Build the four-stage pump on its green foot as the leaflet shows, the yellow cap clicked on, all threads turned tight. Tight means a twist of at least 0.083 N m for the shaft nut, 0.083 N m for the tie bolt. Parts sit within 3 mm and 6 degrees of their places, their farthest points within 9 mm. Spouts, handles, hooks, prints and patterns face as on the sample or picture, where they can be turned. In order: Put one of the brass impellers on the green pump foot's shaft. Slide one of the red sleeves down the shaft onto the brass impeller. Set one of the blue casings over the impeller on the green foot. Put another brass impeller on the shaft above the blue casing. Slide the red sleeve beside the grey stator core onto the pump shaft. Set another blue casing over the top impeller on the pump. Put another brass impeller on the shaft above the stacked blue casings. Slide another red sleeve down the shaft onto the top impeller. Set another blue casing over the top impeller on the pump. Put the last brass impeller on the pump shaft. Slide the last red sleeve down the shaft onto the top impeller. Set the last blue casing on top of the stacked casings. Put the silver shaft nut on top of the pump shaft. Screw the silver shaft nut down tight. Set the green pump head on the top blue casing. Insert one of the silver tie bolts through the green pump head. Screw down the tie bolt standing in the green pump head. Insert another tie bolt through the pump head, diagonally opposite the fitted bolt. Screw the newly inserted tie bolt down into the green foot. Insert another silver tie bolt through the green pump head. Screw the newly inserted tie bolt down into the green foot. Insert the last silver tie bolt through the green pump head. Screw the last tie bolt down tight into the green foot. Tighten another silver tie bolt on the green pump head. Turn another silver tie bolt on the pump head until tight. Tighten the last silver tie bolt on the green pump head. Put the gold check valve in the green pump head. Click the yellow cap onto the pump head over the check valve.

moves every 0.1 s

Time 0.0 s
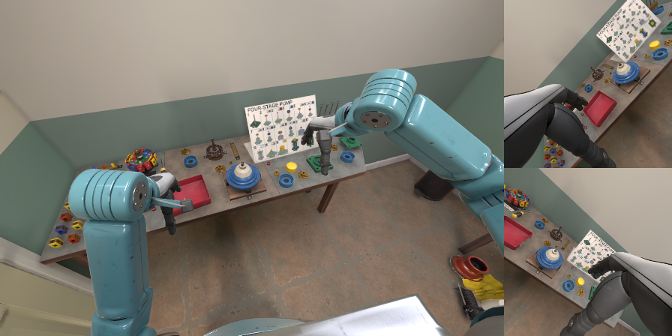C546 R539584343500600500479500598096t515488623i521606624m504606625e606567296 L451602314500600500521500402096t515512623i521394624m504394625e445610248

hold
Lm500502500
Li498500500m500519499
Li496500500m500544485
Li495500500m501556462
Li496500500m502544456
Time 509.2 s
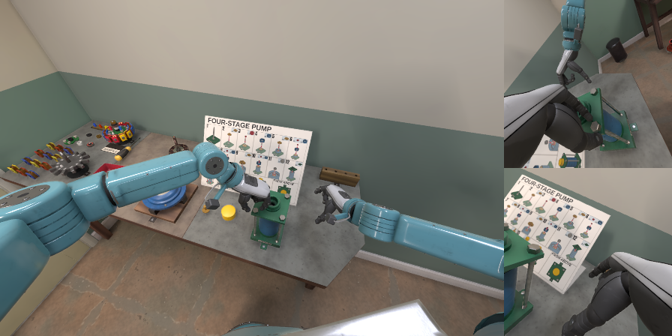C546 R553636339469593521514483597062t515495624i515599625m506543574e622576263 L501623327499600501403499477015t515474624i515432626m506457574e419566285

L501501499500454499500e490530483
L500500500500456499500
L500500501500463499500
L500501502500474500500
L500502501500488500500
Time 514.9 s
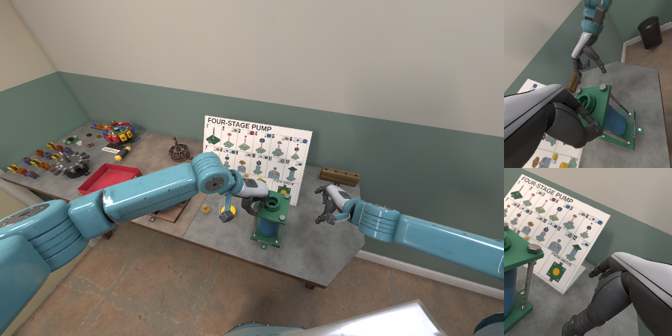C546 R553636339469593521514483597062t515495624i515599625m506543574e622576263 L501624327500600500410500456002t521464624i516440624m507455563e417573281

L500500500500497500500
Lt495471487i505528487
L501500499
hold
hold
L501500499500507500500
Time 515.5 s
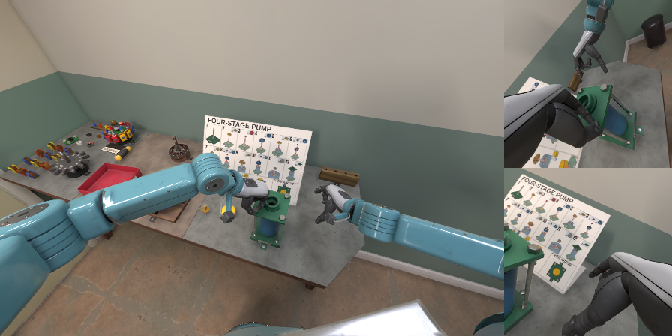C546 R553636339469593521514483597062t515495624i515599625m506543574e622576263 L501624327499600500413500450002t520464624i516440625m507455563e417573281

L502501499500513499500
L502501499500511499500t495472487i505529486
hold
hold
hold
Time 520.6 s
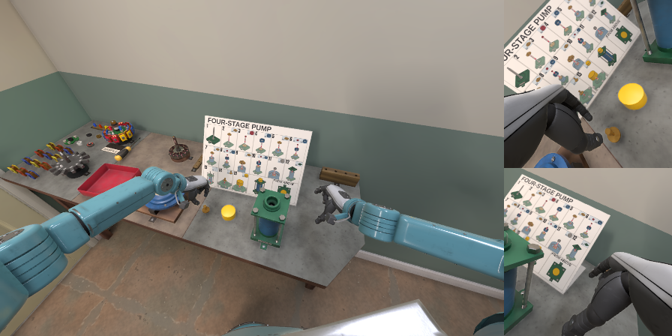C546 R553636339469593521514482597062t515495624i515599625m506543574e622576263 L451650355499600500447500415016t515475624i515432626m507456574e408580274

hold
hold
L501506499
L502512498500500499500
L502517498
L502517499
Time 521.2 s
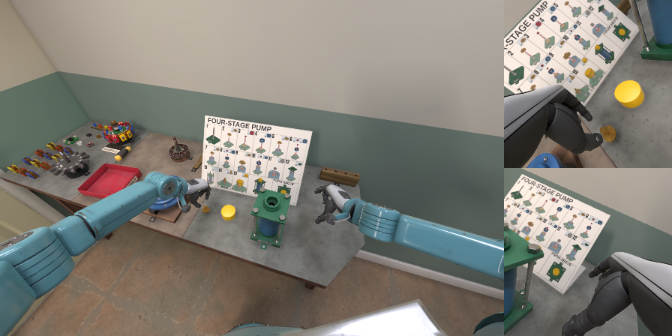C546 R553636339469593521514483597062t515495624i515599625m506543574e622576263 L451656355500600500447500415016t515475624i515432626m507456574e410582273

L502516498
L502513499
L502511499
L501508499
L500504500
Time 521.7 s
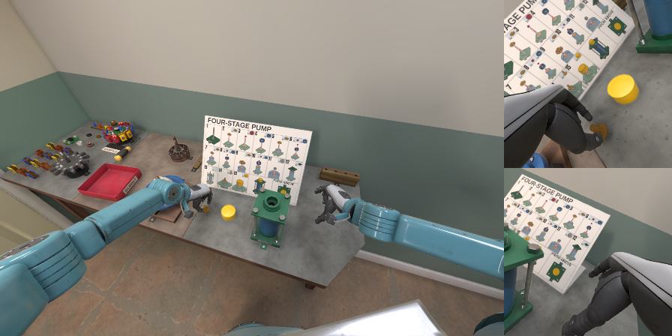C546 R553636339469593521514483597062t515495624i515599625m506543574e622576263 L452661354500600500447500415016t515475624i515432626m507456574e414584273

hold
hold
Lt500498501i500504500
Lt500496501i500506500
Lt500495500i500506500
Lt500494500i501506500
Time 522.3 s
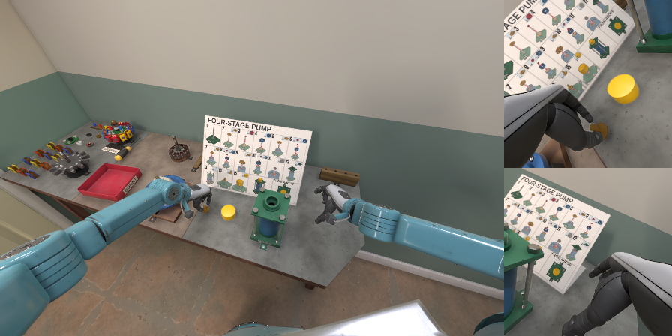C546 R553636339469593521514483597062t515495624i515599625m506543574e622576263 L452661354500600500447500415010t515472625i515436626m507456574e414584273

Lt500494500i501506500
Lt500495500i501506500
Lt500495500i501506500
Lt500498500i500504500
Lt501493498i501507498m500500499
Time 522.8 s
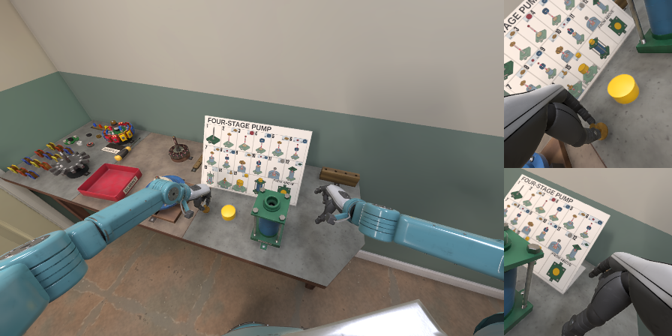C546 R553636339469593521514482597062t515495624i515599625m506543574e622576263 L452661354500600500447500415002t515467625i516442627m507456574e414584273

Lt501487496i502512495m500500497
Lt502483494i503516493
Lt501484494m500500497
Lt501482494i502517494m500500497
Lt501483494m500500497
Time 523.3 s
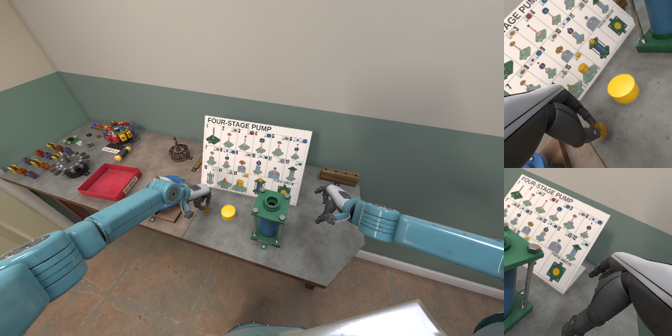C546 R553636339469593521514483597062t515495624i515599625m506543574e622576263 L452661354500600500447500415000t515465624i517443626m507456570e414584273

Lm500500497
hold
L501495500t503483494i503517493m500500497
L501486499
L505475498
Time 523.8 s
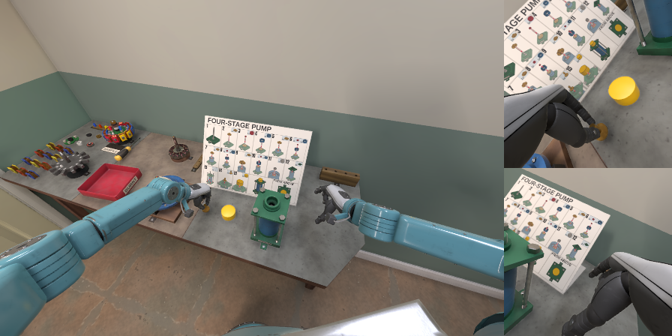C546 R553636339469593521514483597062t515495624i515599625m506543574e622576263 L452659354500600500447500415000t515465624i516443626m507456566e413584273

L512468496m500500497
L522463493
L530460490e491487504
L534460488e496487506
L535460488e501488508
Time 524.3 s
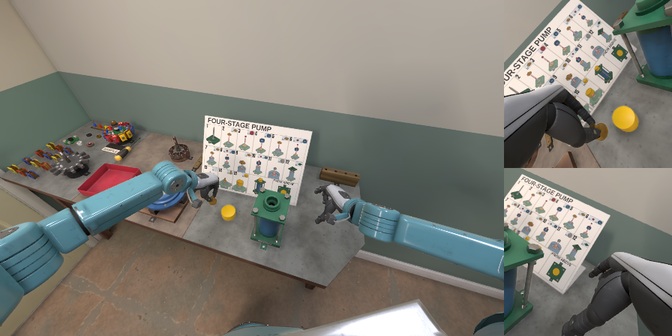C546 R553636339469593521514482597062t515495624i515599625m506543574e622576263 L464640350500600500447500415000t515465624i516443626m507456563e407578274

L535459489
L535459489
L536459488
L537460488
L537461488
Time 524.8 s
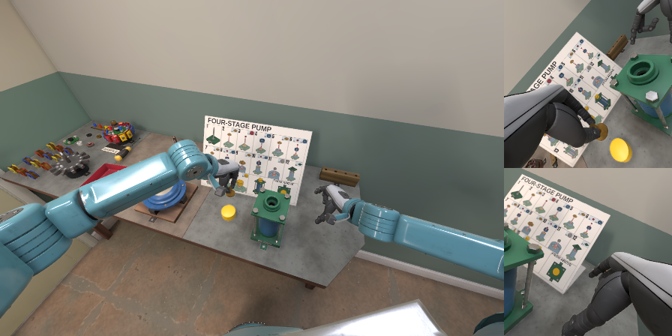C546 R553636339469593521514483597062t515495624i515599625m506543574e622576263 L483619344500600500447500415000t515465624i516443626m507456563e412572280

L538463487
L540468487
L541474487e527487514
L539485487e528491511
L536498488e527498507
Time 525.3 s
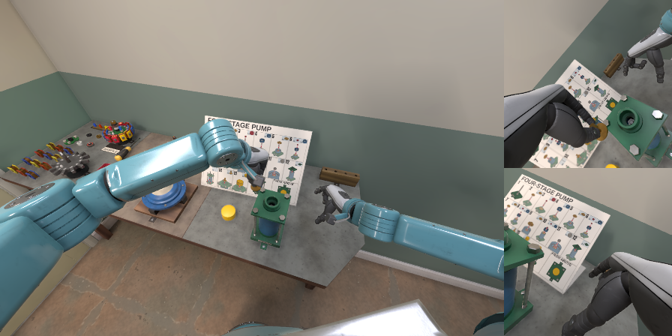C546 R553636339469593521514483597062t515495624i515599625m506543574e622576263 L504604338500600500447500415000t515465624i516444626m507456563e425566287

L530509490
L523514492
L514516495
L507515497
L502511499
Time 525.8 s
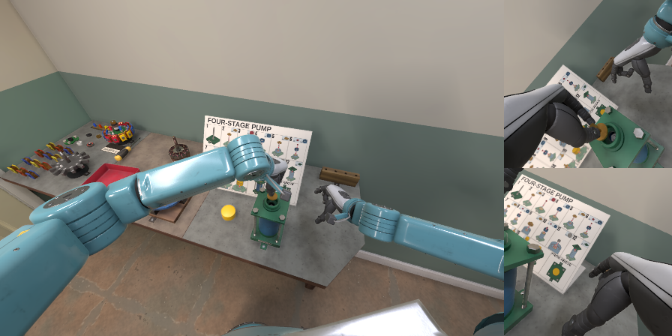C546 R553636339469593521514483597062t515495624i515599625m506543574e622576263 L514610334500600500447500415000t515465624i516444626m507456563e433570287

hold
hold
hold
L500501500501500499500
L500503500501500498500
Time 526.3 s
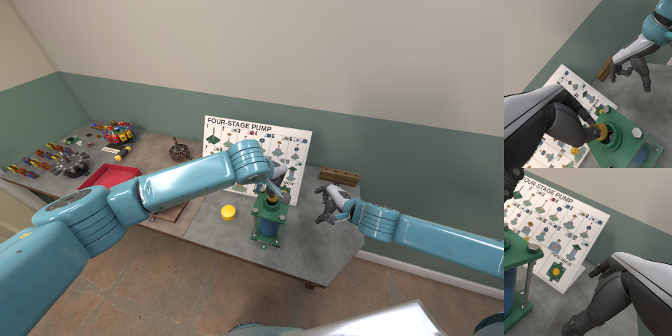C546 R553636339469593521514483597062t515495624i515599625m506543574e622576263 L514612334501600501447501415000t515465624i516444626m507456563e433570287

L500504499501500497500
L499503499502500498500
L499505499
L500508500
L500510500
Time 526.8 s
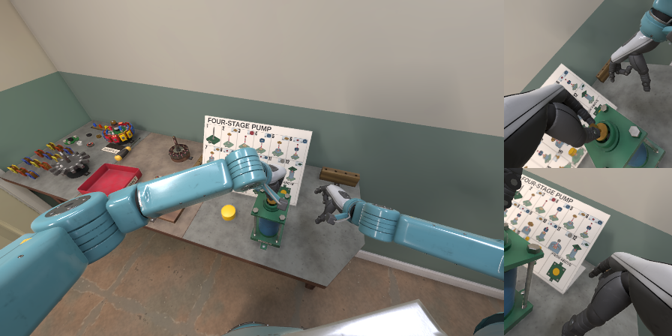C546 R553636339469593521514483597062t515495624i515599625m506543574e622576263 L514615334503600503447504415000t515465624i516444626m507456563e432573285

L500509500
L500508500
L500508500
L500507500
L500505500
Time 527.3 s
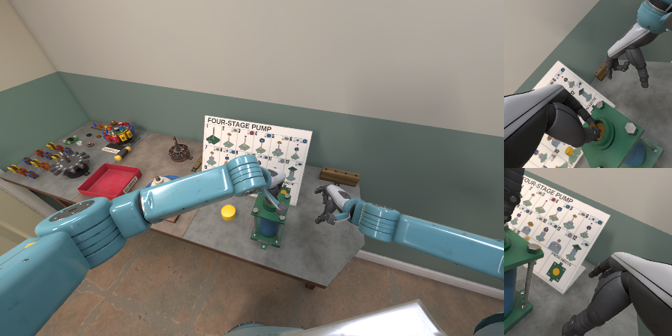C546 R553636339469593521514483597062t515495624i515599625m506543574e622576263 L514619334503600503447504415000t515465624i516444626m507456563e432575284

L500503500
hold
L500500500
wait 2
Lt501492498i501509497
Lt499500500i500501500
Lt500501500i500499500
Lt500501500i500498500
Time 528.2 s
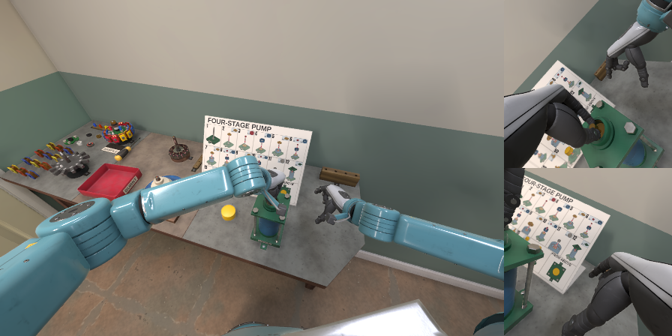C546 R553636339469593521514483597062t515495624i515599625m506543574e622576263 L514619334503600503447504415003t515467625i516442626m507456563e432575284

Lt501502500
Lt501502500i500497500
Lt500507499i499492499m500500503
Lt500505499i499493499m500501504
Lm500502506
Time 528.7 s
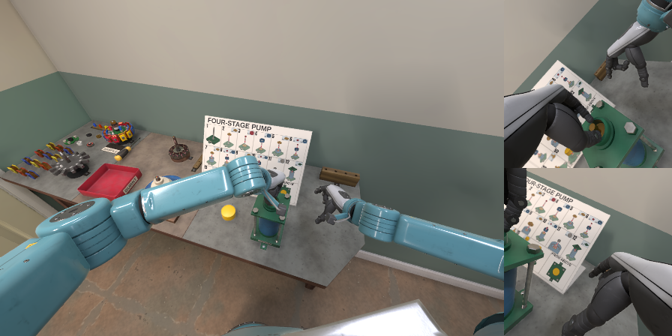C546 R553636339469593521514483597062t515495624i515599625m506543574e622576263 L514619334503600503447504415009t515470624i515436625m507456565e432575284

Lt500504501m500500507
L500496500
L500489500t500503501i500501500
L500481500t500499500m499500502
L500476499m499500502
